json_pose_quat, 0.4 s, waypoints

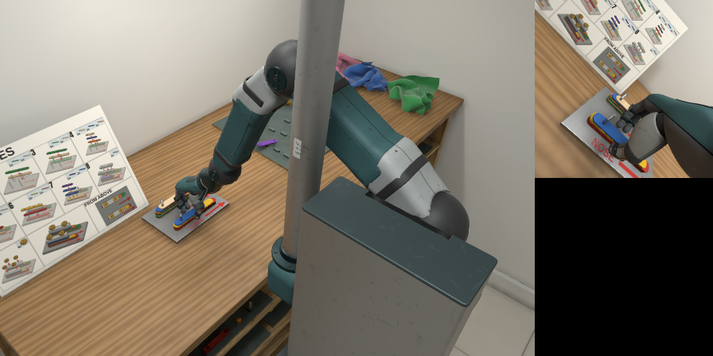R 39 593 38, 2 4 -100, -4 100 4, 28, tips 15 25 124, 23 68 125, 6 69 125. Base. Camera -534 -150 924, 59 49 -64, 66 -75 3
{"arm": {"position": [0.039, 0.593, 0.038], "rotation": [0.011, -0.019, 1.000, 0.019], "gripper": 0.028, "thumb": [0.015, 0.025, 0.124], "index": [0.023, 0.068, 0.125], "middle": [0.006, 0.069, 0.125]}, "base": [0.000, 0.000, 0.000]}

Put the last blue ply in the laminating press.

{"arm": {"position": [0.040, 0.592, 0.061], "rotation": [0.011, -0.017, 1.000, 0.018], "gripper": 0.029, "thumb": [0.015, 0.024, 0.124], "middle": [0.006, 0.068, 0.125]}}
